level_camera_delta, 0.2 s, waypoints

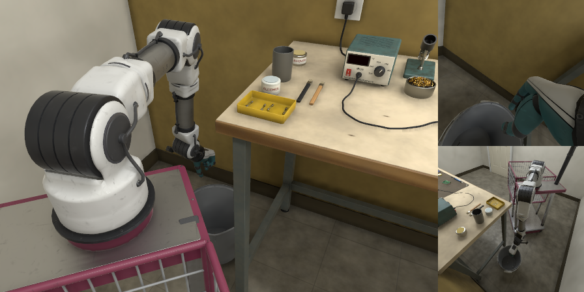R -95 871 1014, 1 100 1, 47 -2 88, 16, tips 15 25 124, 15 68 126, 7 43 74, -10 40 66. Camera 1320, -2 60 80, 100 4 0

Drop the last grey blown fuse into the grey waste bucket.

R500500500500500500499t500501500i499500500m500500500r500500500
